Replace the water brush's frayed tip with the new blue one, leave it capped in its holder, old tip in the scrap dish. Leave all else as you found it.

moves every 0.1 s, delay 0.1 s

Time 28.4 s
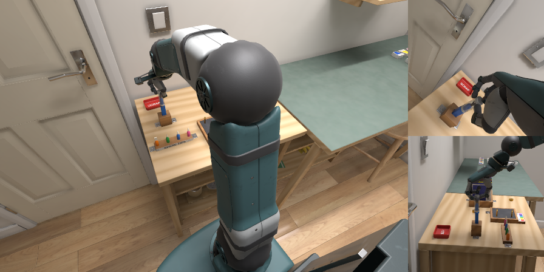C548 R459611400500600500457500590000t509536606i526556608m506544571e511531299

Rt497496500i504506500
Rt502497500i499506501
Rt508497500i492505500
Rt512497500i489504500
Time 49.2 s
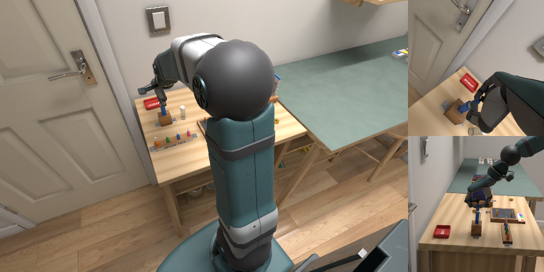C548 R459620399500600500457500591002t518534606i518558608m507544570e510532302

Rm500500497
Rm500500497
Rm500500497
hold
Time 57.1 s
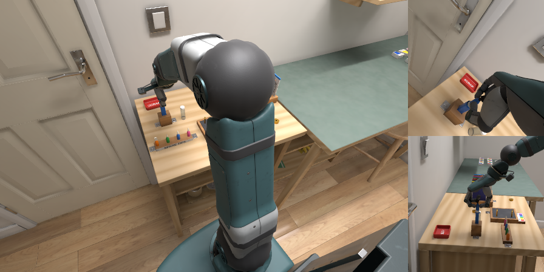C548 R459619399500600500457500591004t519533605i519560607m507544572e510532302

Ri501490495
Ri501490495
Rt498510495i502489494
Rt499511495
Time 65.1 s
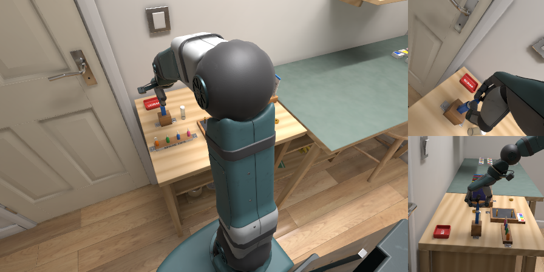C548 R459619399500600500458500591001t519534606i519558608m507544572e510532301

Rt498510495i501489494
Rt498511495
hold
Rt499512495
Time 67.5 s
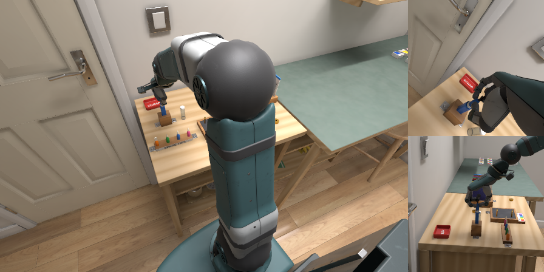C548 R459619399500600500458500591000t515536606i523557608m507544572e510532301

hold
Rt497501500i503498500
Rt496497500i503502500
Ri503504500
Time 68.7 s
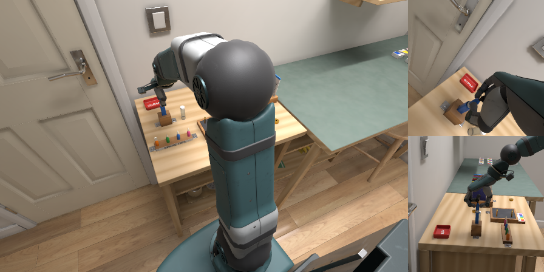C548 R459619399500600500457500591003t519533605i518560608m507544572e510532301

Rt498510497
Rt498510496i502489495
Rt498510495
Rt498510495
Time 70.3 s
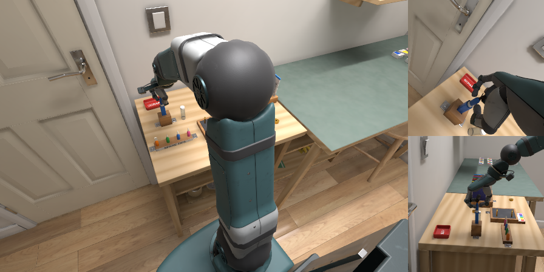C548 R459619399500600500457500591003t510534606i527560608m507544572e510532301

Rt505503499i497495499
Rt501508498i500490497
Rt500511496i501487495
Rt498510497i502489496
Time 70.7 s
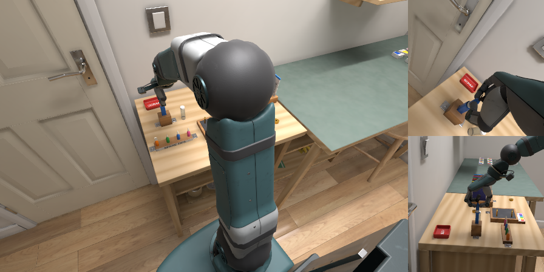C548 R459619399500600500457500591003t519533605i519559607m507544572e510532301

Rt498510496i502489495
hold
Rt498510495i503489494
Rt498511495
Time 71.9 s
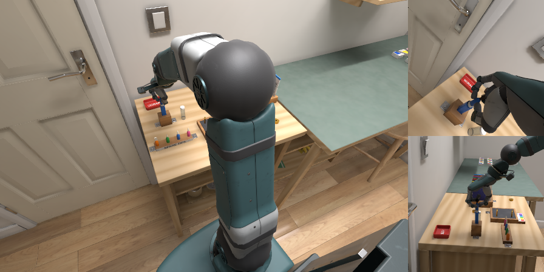C548 R459619399500600500458500591000t510537605i527555608m507544572e510532301

Rt506497500i496505500
Rt510497500i492504500
Rt509498500i491503500
Rt506501500i495498500
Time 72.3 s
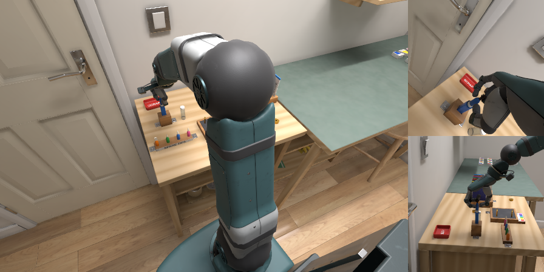C548 R459619399500600500457500591005t514533605i524561608m507544572e510532301

Rt503506499i499492498
Rt501510497i502488496
Rt498510496i502489495
hold
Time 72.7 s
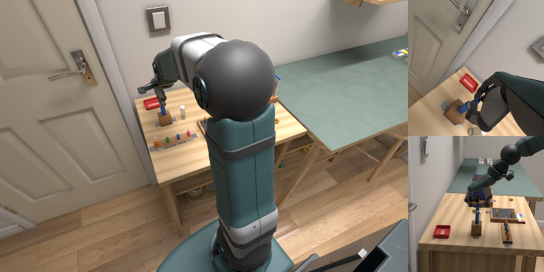C548 R459619399500600500457500591002t520534606i519558608m507544572e510532301

Ri501490495
Rt499510495
Rt499510495i501489494
Rt498511495
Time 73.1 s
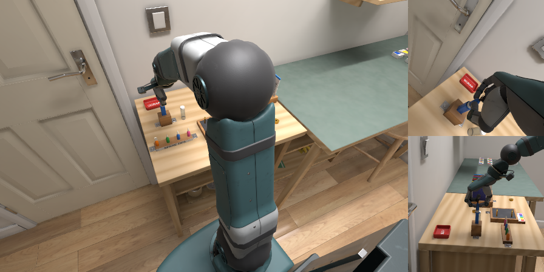C548 R459619399500600500458500591001t517535606i520558608m507544572e510532301

hold
Rt499512495i500488495
hold
Rt497501500i504497500
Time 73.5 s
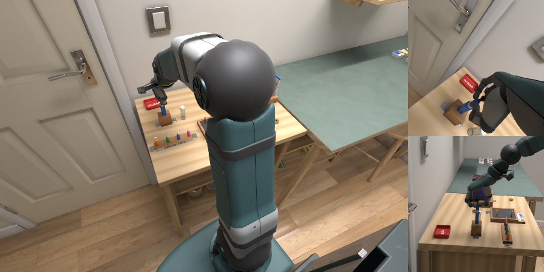C548 R459619399500600500458500591000t514536606i522557608m507544572e510532301

Rt496499500i504500500
Rt496498500i505503500
Rt498498500i502504500
Rt503497499i497505499
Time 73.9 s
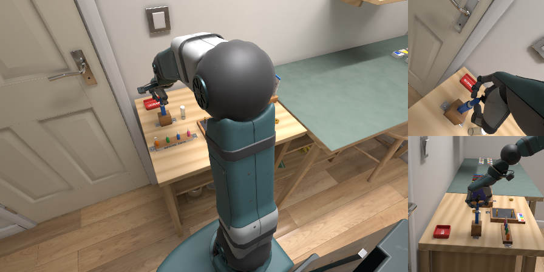C548 R459619399500600500458500591000t509536606i527556608m507544572e510532301

Rt508497499i492504499
Rt511497500i491503500
Rt508499500i494500500
Rt504504499i498495499
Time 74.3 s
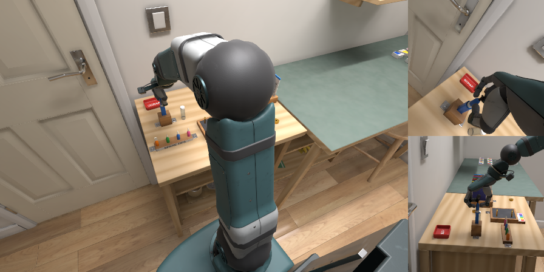C548 R459619399500600500457500591005t516532605i521562608m507544572e510532301

Rt501509497i501489496
Rt500511497i501488496
Rt498510497i502489496
Rt498510496
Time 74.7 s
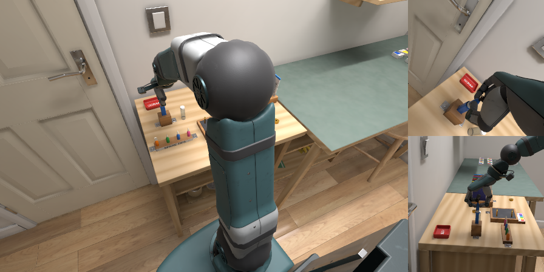C548 R459619399500600500457500591002t519534606i518558608m507544572e510532301

Rt498510495i502489494
Rt499510495i501489494
Rt499511495
Rt499512495
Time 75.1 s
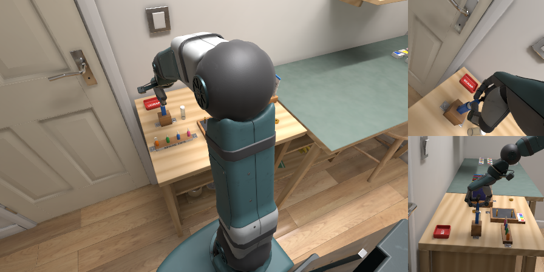C548 R459619399500600500458500591001t516535606i520558609m507544572e510532301

Rt499512495i500489494
Rt500512495
Ri498489494
Rt497499500i502501500
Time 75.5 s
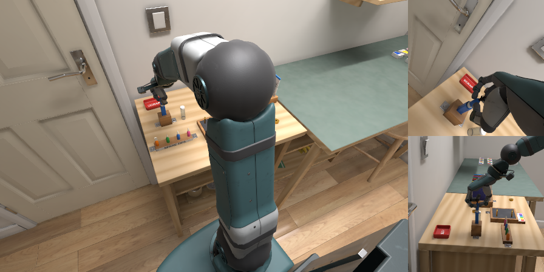C548 R459619399500600500458500591000t512537606i525555608m507544572e510532301

Rt496496500i503504500
Ri503505500
Rt501496500i499505500
Rt507497500i495505500
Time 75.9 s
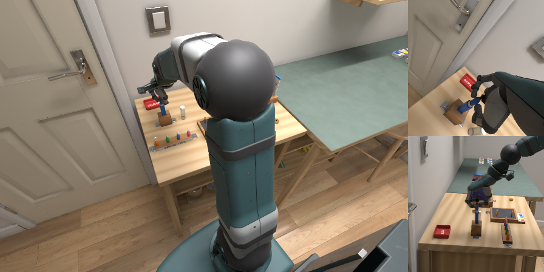C548 R459619399500600500457500591000t508536606i528557608m507544572e510532301

Rt510497500i491504500
Rt509498500i492502500
Rt505502499i495497499
Rt502507498i499491498
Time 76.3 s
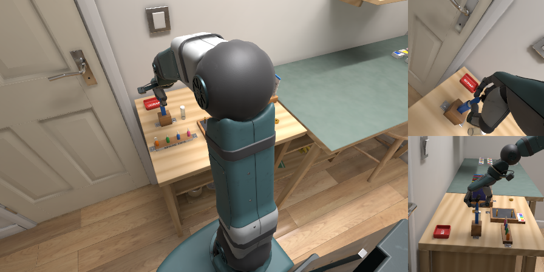C548 R459619399500600500457500591005t516533606i521562608m507544572e510532301

Rt501511497i502487496
Rt498509497i502489496
Rt498510496i502489495
hold
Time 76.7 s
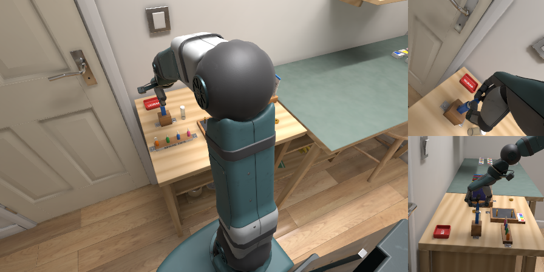C548 R459619399500600500457500591001t519535606i518558608m507544572e510532301

Rt499510495
Rt499511495i503489494
Rt498511495
Rt498512495i502488494
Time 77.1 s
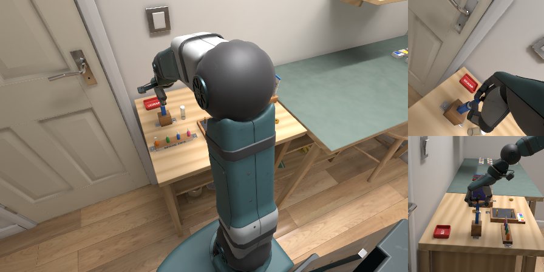C548 R459619399500600500458500591001t517535606i519558609m507544572e510532301

hold
hold
Rt498501500i503498500
Rt496498500i504501500
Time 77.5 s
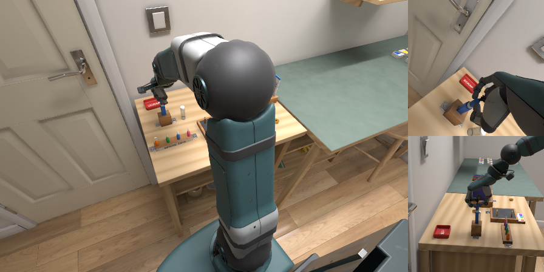C548 R459619399500600500458500591000t512537606i524556609m507544572e510532301

Ri505502500
Rt499497500i501504500
Rt505497499i497505499
Rt509497499i492504499
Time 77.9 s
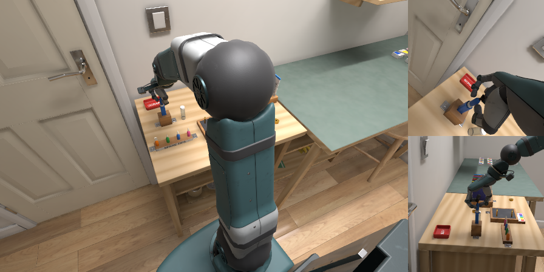C548 R459619399500600500457500591001t508535606i528558609m507544572e510532301

Rt510497500i491503500
Rt507500500i494499500
Rt503505499i498493498
Rt501510497i501488496
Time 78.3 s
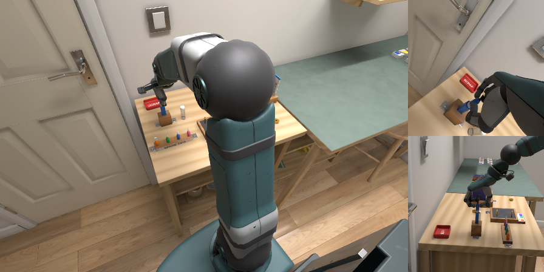C548 R459619399500600500457500591006t518532605i519562608m507544572e510532301

Rt500511496i502488496
Rt498510496
Ri502489495
Rt497510495i502489494
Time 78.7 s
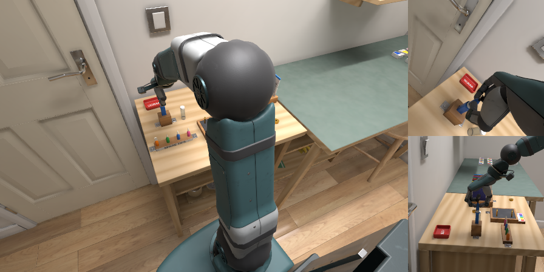C548 R459619399500600500457500591001t519534606i518558608m507544572e510532301

Rt498511495
Ri503489494
Rt499512495
Rt499512495i501488494
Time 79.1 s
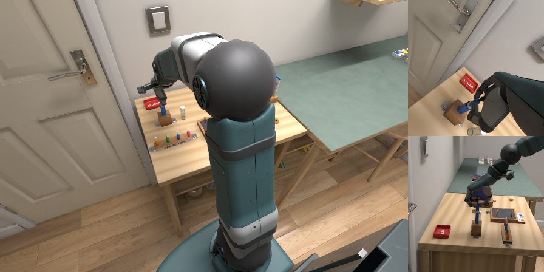C548 R459619399500600500458500591001t516535607i520558609m507544572e510532301

hold
hold
Rt497496501i503504501
Rt495495501i504507502
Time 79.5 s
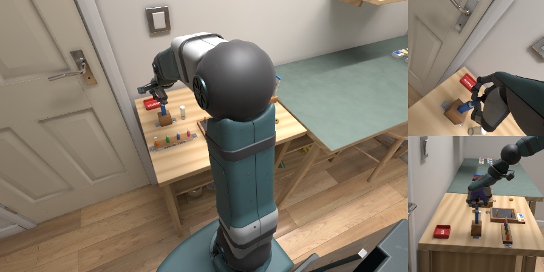C548 R459619399500600500458500591000t512540605i525551607m507544572e510532301

Rt497495501i503507501
Rt502496500i499506500
Rt507496500i493505500
Rt510497500i491504500
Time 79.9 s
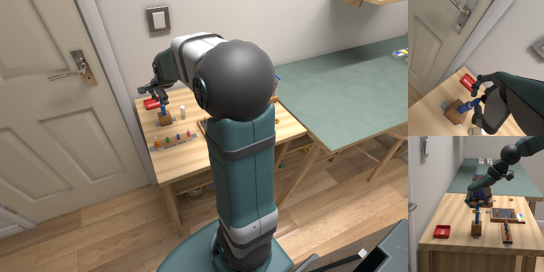C548 R459619399500600500457500591002t509535606i528559608m507544572e510532301

Rt508499500i492501500
Rt505503499i497496499
Rt502508497i500490497
Rt501511496i502487496
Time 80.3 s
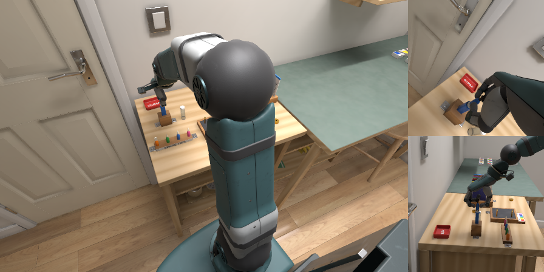C548 R459619399500600500457500591005t519533606i518561608m507544572e510532301

Rt498509497i502489496
Rt498510496
Ri502490494
Rt497511495
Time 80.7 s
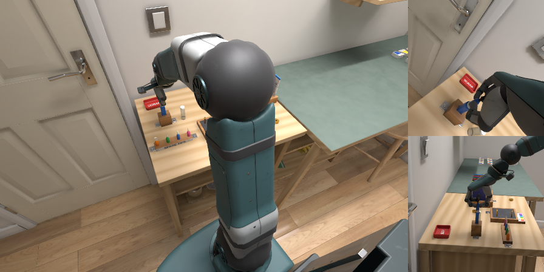C548 R459619399500600500458500591001t519535606i519558608m507544572e510532301

Ri502489494
hold
Rt497512495i499489494
Ri497491495
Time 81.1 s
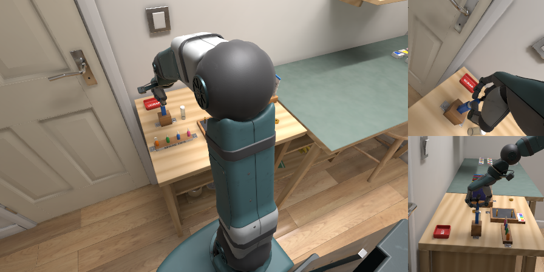C548 R459619399500600500458500591000t517536606i524555608m507544572e510532301

Ri497491495
Rt494499499i503500499
Rt492497499i505503500
Ri505504500
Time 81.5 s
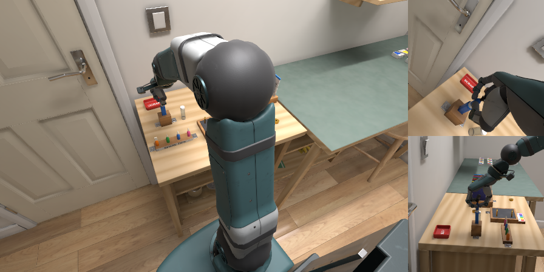C548 R459619399500600499458500591000t515537607i524554608m506544572e510532301

Rt499497499i501505500
Rt505497500i495505500
Rt510497500i491504500
Rt510498500i491503500
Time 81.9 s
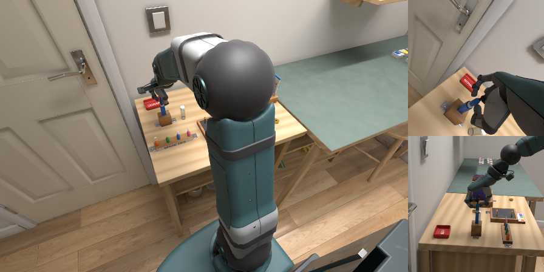C548 R459619399500600500458500591003t510534605i527560608m507544572e510532301

Rt506501499i495498499
Rt502506498i499492497
Rt501511497i502487496
Rt498510497i502488496
